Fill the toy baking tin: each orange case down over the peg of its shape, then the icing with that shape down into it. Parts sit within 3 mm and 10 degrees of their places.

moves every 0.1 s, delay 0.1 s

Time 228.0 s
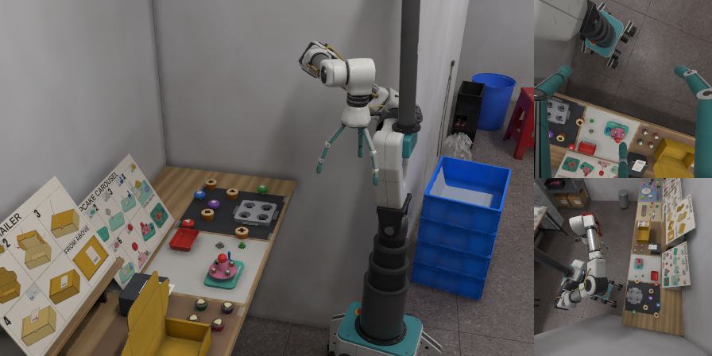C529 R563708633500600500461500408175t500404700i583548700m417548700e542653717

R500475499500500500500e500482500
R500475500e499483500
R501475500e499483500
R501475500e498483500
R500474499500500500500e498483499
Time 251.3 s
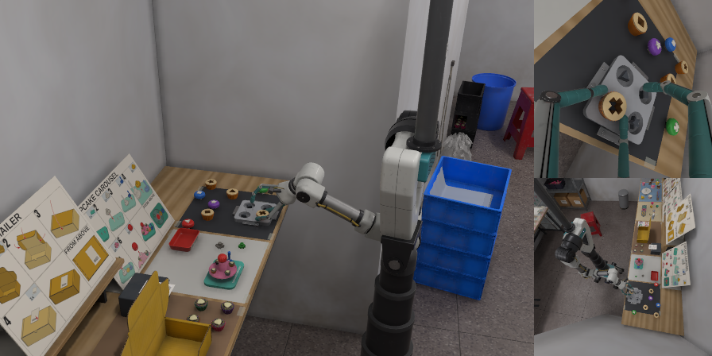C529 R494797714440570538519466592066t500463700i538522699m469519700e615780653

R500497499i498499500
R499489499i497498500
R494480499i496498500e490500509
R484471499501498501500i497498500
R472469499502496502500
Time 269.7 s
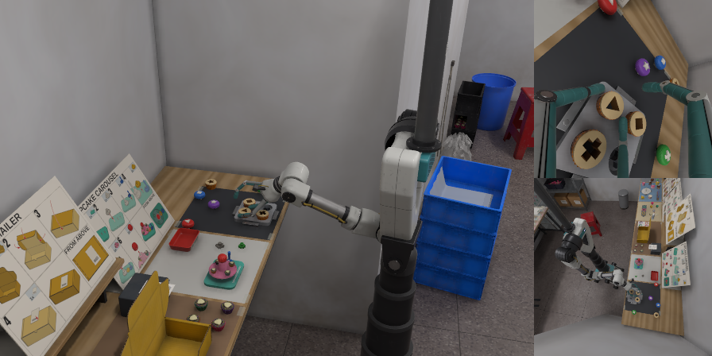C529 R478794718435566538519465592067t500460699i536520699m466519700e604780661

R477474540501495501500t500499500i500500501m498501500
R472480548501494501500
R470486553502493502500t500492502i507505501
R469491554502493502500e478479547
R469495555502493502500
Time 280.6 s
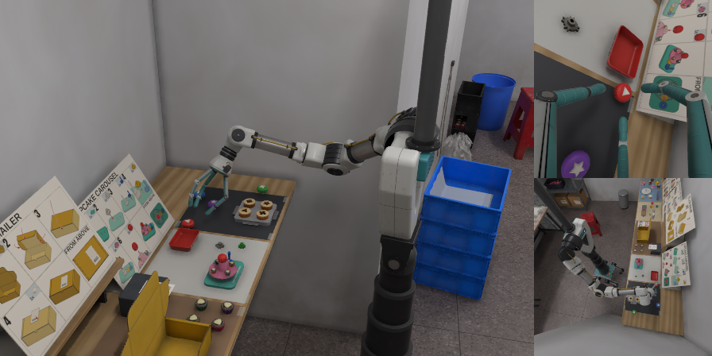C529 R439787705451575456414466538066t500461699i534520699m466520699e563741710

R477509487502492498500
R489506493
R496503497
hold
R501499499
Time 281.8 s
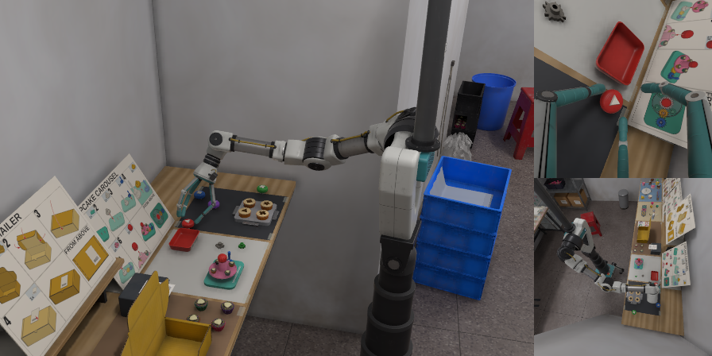C529 R429794699459577452409468526066t500461699i534520699m466520699e545731700

R499507495
R500504497
hold
hold
hold
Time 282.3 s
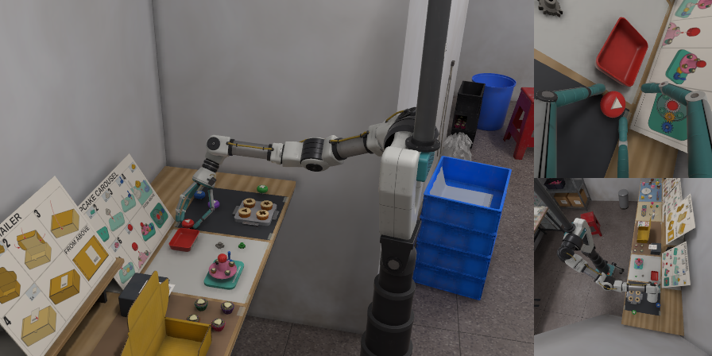C529 R428798698459577451409468526066t500461699i534520699m466520699e543730698

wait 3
R502498498
hold
R502498498
R502498498
hold
hold
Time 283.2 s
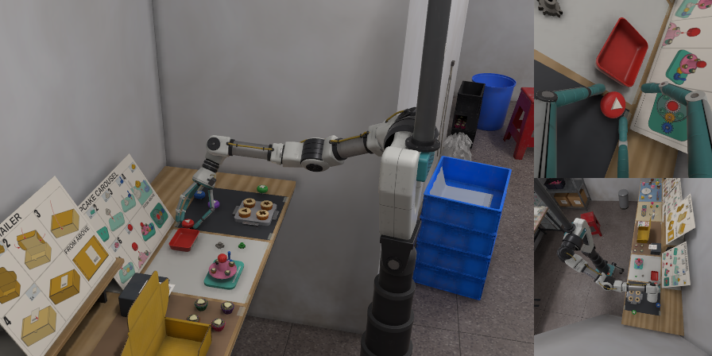C529 R428798697459577451409468526066t500461699i534520699m466520699e543731698

hold
Rt500510500m509495500
hold
hold
Rm503498500
Rt500503500m503496500
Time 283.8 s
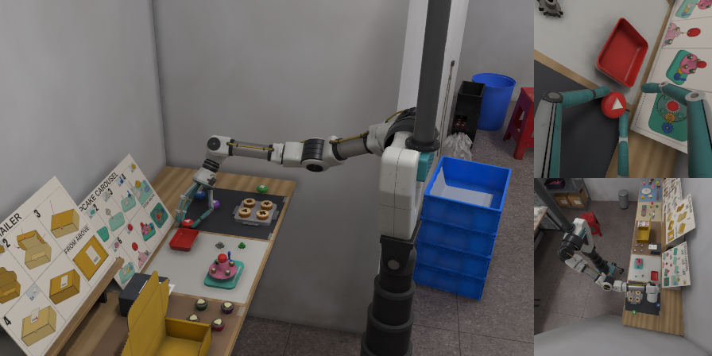C529 R428798697459577451409468526055t500470700i534520699m473516700e544731699

Rt500504500m504494499
Rt500505499m505493498
Rt500506499m506492498
Rt500507498m507491497
hold
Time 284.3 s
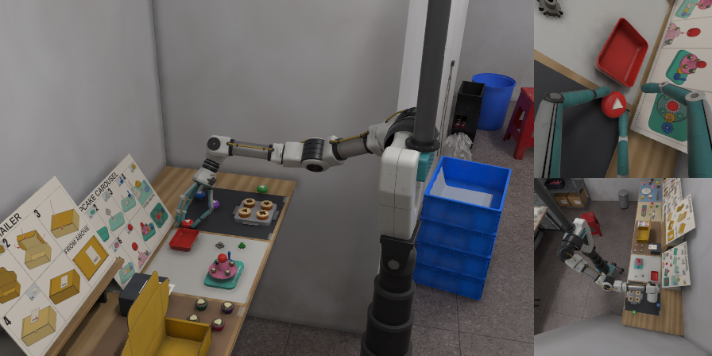C529 R428798697459577451409468526054t500471700i534520699m474515700e544731699

hold
R505494499500503500500
R509489501500507500500
R515486503500513500500
R520486503500517500500
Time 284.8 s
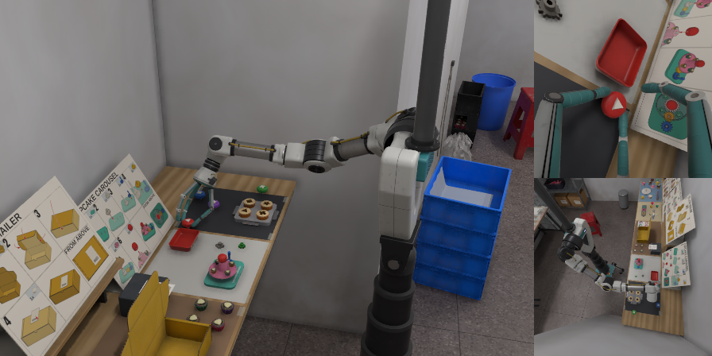C529 R429796698458577453410468529053t500471699i534520699m474515699e547734700

R524488504500520500500
R525488504500522500500
R526489505499523500500
R525490505499523500500
R526491505500523500500
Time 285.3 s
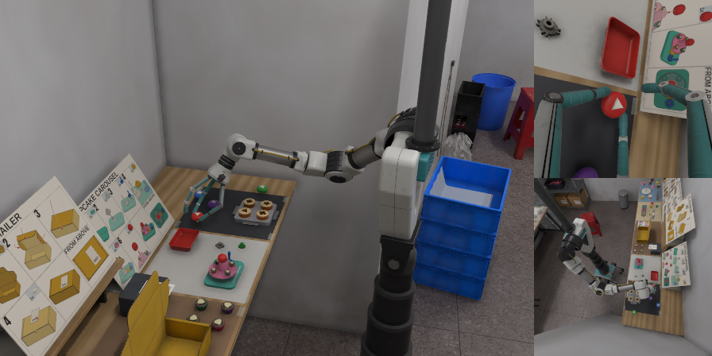C529 R437791701446578468422468554053t500471699i534520699m474515699e566747706

R525491504500523500500
R525493504500523500500
R524493504500524500500
R524494505500524500500
R524494504500524500500
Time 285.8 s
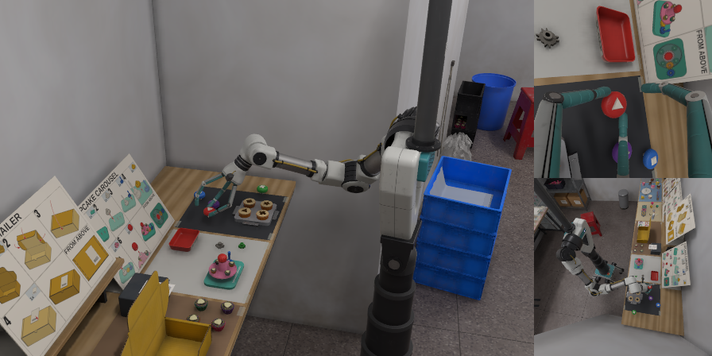C529 R448788705438578488445469578053t500471699i534520699m474515699e580756704

R524494505500523500500
R524495505501523500500
R523495505501524500500
R523496504501524500500
R523496505500524500500
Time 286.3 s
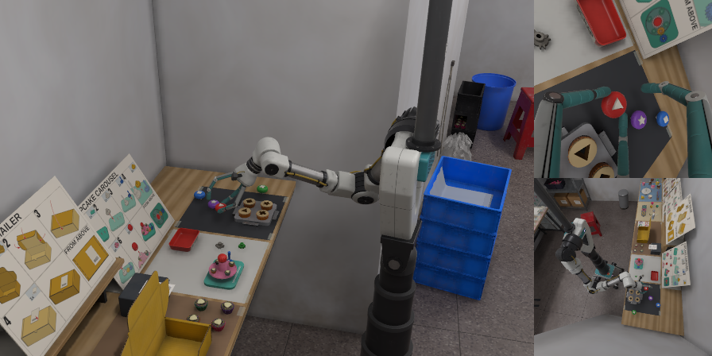C529 R457787709438578507472469591053t500471699i534520699m474515699e588764697

R523497505500524499500
R523498505500524499500
R522497505501524499500
R522499505501524499500
R521500505501523500500
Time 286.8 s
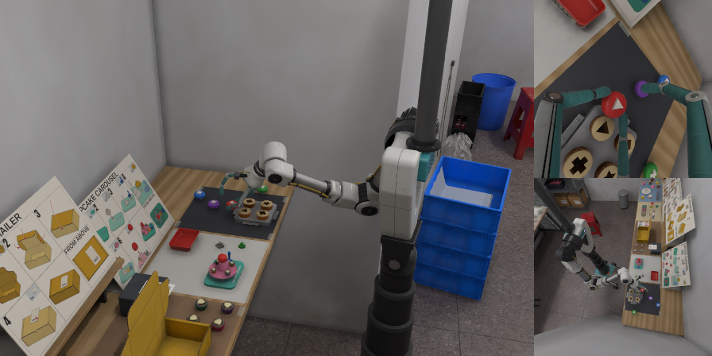C529 R468786714446578531509469595053t500471699i534520699m474515699e589769688

R520501505501521500500e497506485
R518503505501519500500e498504488
R514505503500515499500
R510506502500511499500
R505504500
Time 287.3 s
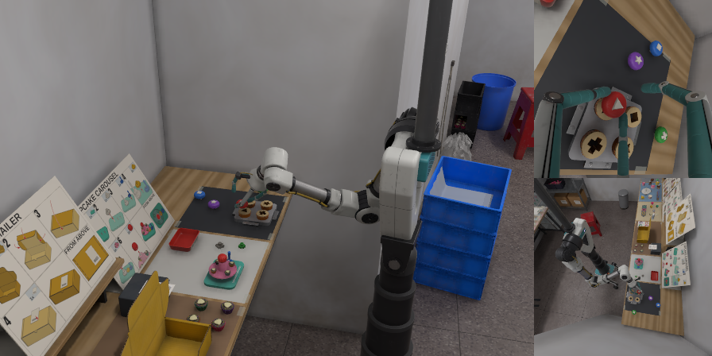C529 R477787717458578546537469588053t500471699i534520699m474515699e588772681

R503502500501503500500
R501500499
hold
hold
hold
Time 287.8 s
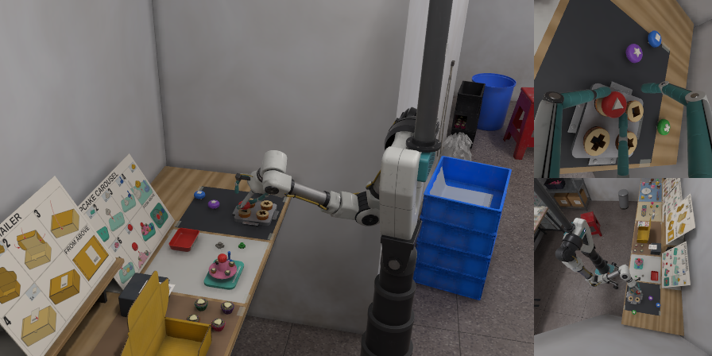C529 R478789718461578548541468585053t500471699i534520699m474515699e588772679

hold
R500499499
R499499499
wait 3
R501498499
R502499500499500500500
R503499500
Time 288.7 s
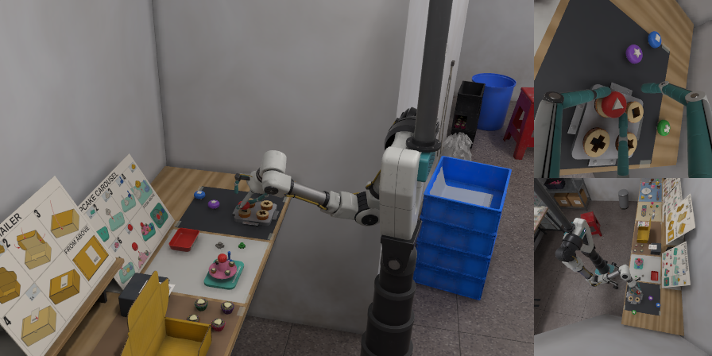C529 R478789718461578548541468585053t500471699i534520699m474515699e588772679

R503500500499500499500
R502501499
R501503499
R500504499
R500505499
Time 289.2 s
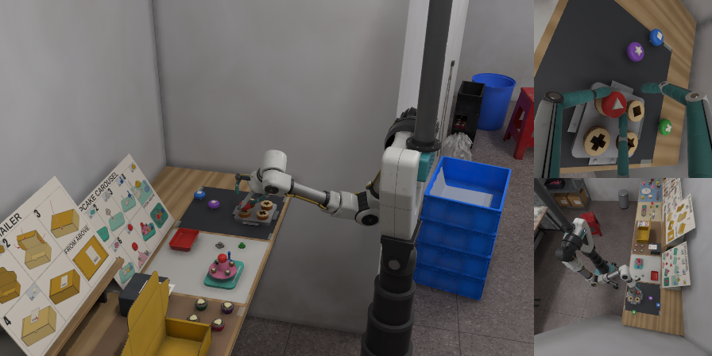C529 R479790718461579547541469586053t500471699i534520699m474515699e588772679

R500505498
R501505498
R501505498
R501503499
hold
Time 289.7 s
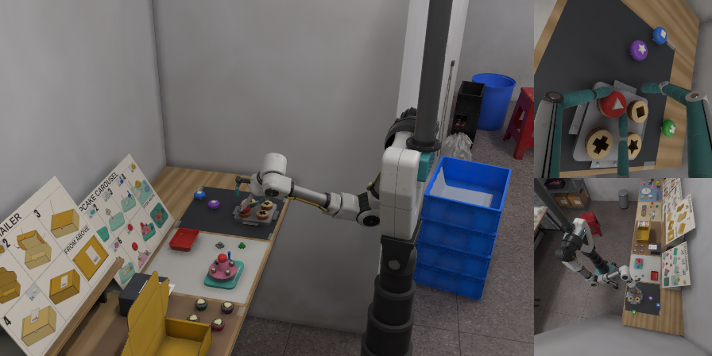C529 R479792718461579547541469586053t500471699i534520699m474515699e589773679

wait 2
Rt500501500m500499500
Rt500499500m500500501
Ri501501500m499500500
Rt500499500i502501500m499500500
Rt500498500i503502500m498501499
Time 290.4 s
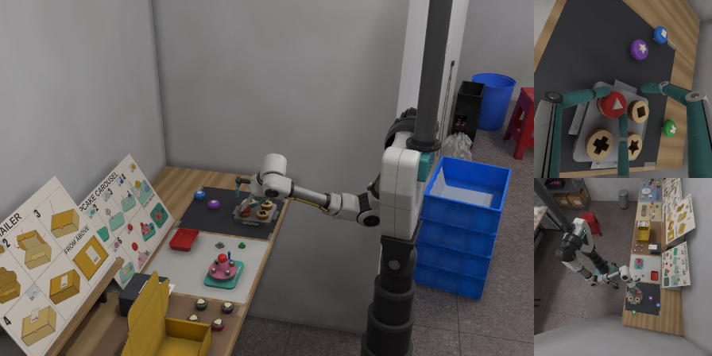C529 R479793718461579547541469586055t500469700i534520699m473516700e589773679

Rt500497500i503502500
Rt500493500i503502500m494503500
Rt500494500i501500500
Ri499499500
R496494502501499501500i498498500
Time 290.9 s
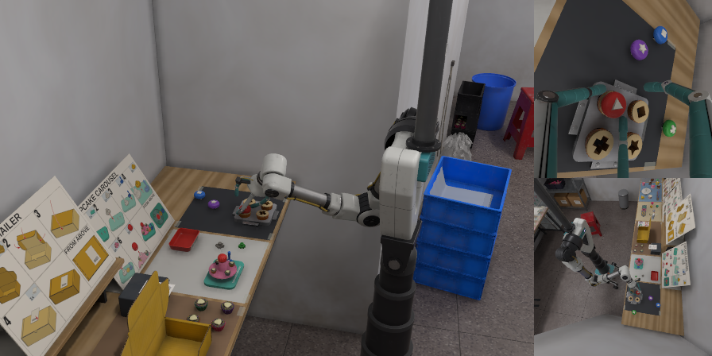C529 R479793718461579547541469586068t500462700i538522699m467519700e589773679

R491489506502498502500i497498500
R481485514503496503500i496498500e491492515
R472485521504494504500e488489520
R463488528505492505500e486487522
R458491532505490506500e486486522
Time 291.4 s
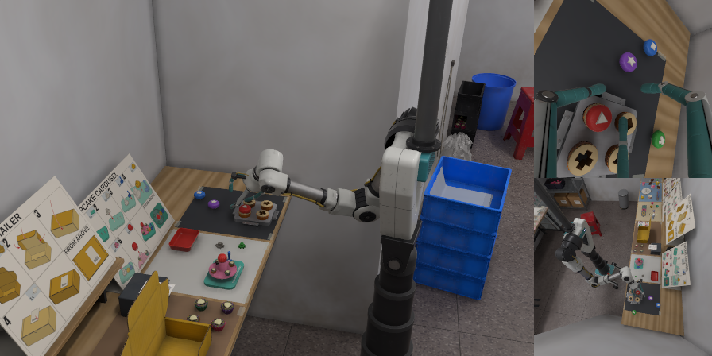C529 R471788724456576548538467587065t500462700i534520699m466520700e586771682

R455494533505490507500e486486521
R454496534506490508500e486485520
R454499535506490508500e485484519
R454501534506490508500e483484517
R458504532505491507500e483484514
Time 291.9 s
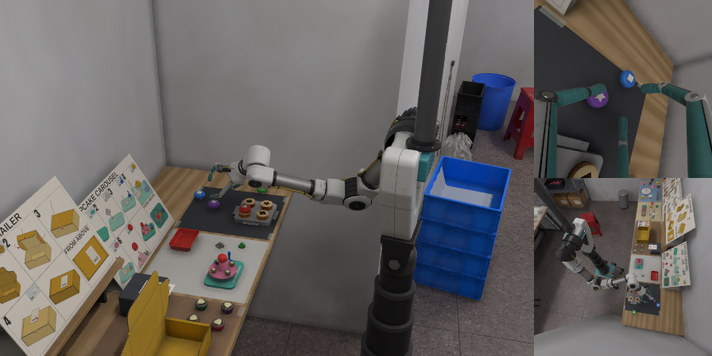C529 R450787739443567547529463588065t500462700i533520699m466520700e579764691

R463507528505492506500
R471509521504494504500
R480509514503495503500
R489506507
R496503503
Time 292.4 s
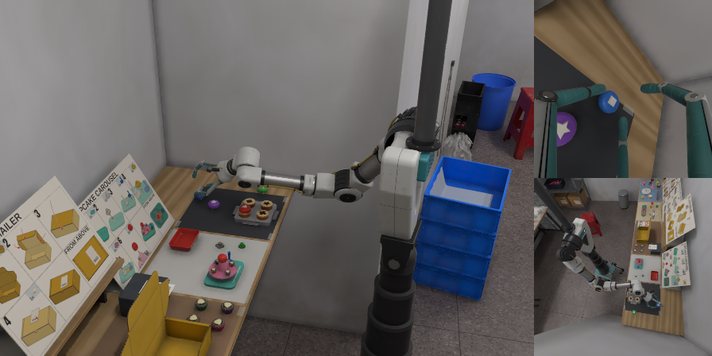C529 R436790749434561544522460589065t500462700i533520699m466520700e572759695

hold
hold
hold
R499504500
R498510501500501501500
R496513502
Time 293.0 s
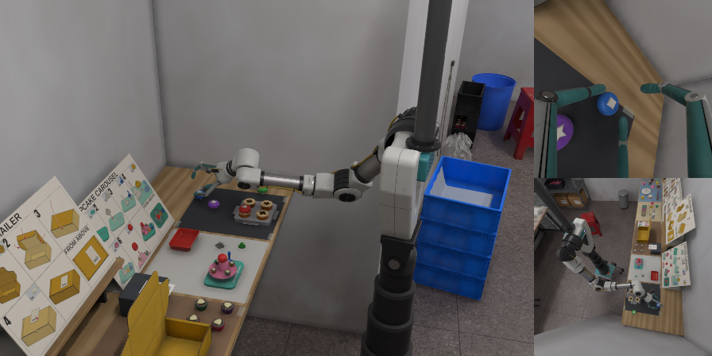C529 R435792750433560544522460589065t500462700i533520699m466520700e571758695

R496513501
R496510501500500500500
R497507500
R499503500
hold
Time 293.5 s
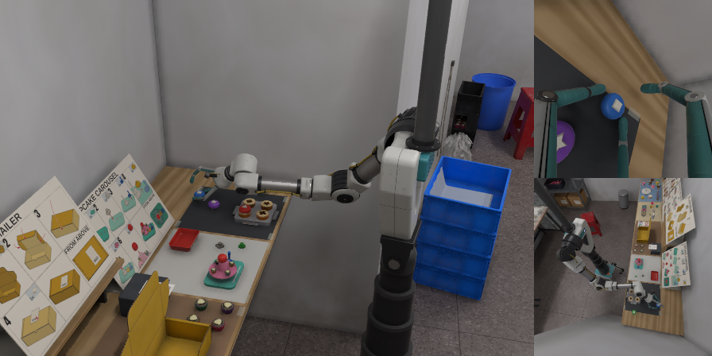C529 R433797751433560544523460589065t500462700i533520699m466520700e569758693

hold
hold
R500499499
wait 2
Rt500509500m509495500
hold
Rt500507500
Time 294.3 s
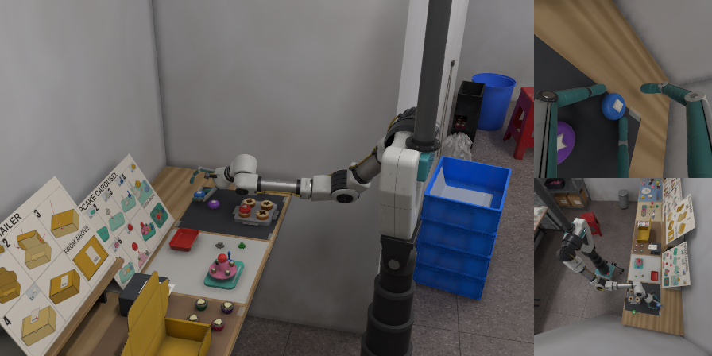C529 R433797751433560544523460589062t500464700i533520699m468519700e569758693

hold
Rt500504499m503496499
Rt500505499m504495498
R501498499t500506499m505493498
Rm506492498
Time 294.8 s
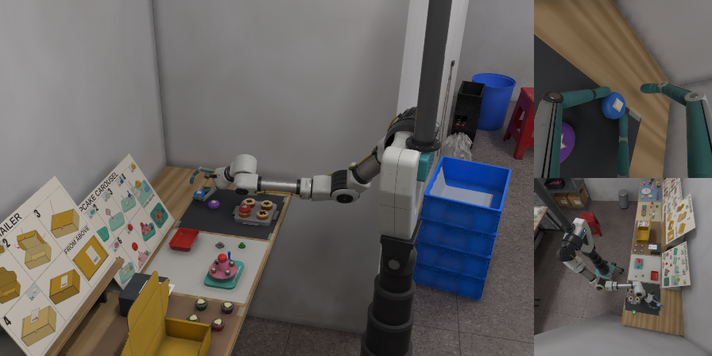C529 R433797751433560544523460589054t500470699i533520699m474516700e569758693

Rm507491498
Rm508490498
hold
hold
R506492497500498500500
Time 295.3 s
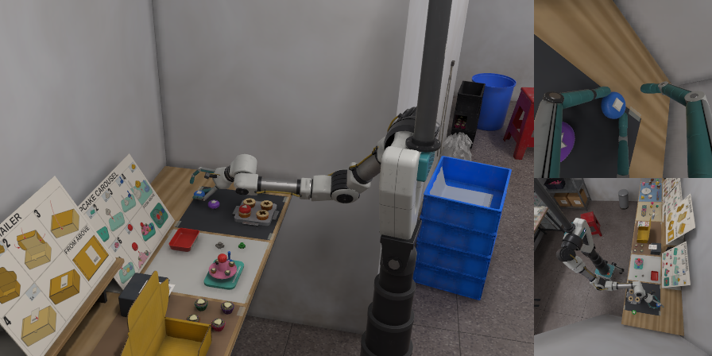C529 R433797751433560544523460589053t500470700i533520699m475515699e569758693

R514485495500496500500
R526480492500492500500e535503523
R537479488499488500500
R547481485499484499500
R553483483499482499500
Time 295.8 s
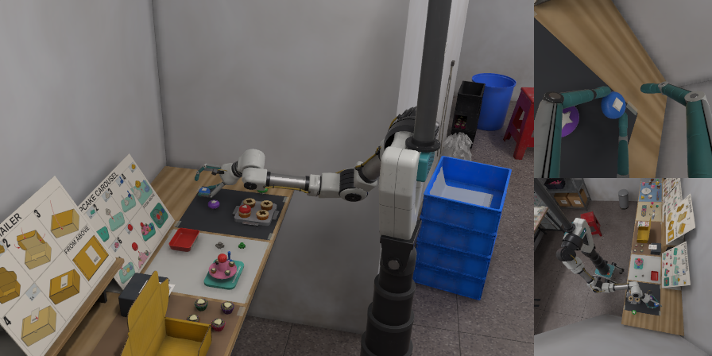C529 R440792749430560539516460590053t500470700i533520699m475515700e579760699

R556485481499481499500
R557487481499480499500e571478539
R557489480499480499500e571469540
R556492481499480499500
R552496481499482499500
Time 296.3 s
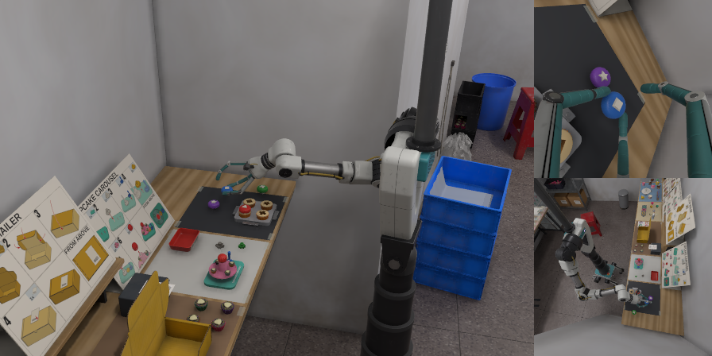C529 R461787742424561520493461592053t500470700i533520699m475515700e609754714

R545500484499484499500
R534504488499488499500
R522507492499492499500
R512506495
hold
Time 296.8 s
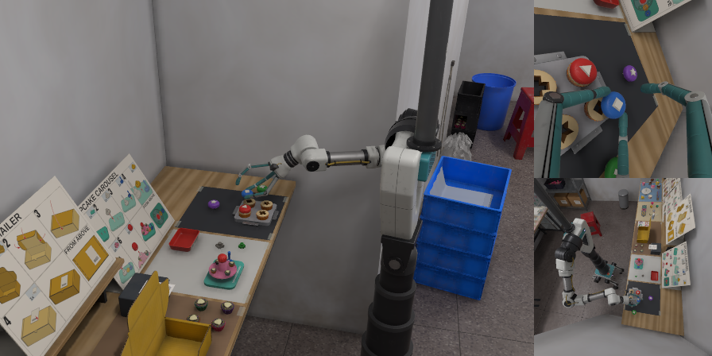C529 R481787734422562501471462588053t500470700i533520699m475515700e629741724

R502500498500499500500
hold
hold
hold
R500499499
R499501498499500499500
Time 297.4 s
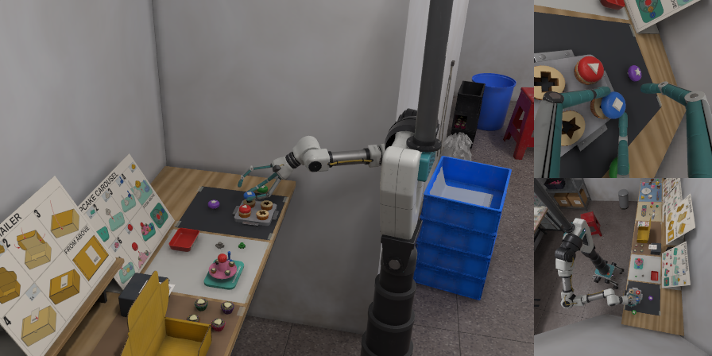C529 R482788733422562500469462587053t500470700i533520699m475515700e630740724

R499504498
R500505498
R500505499
R501505499
R500505499
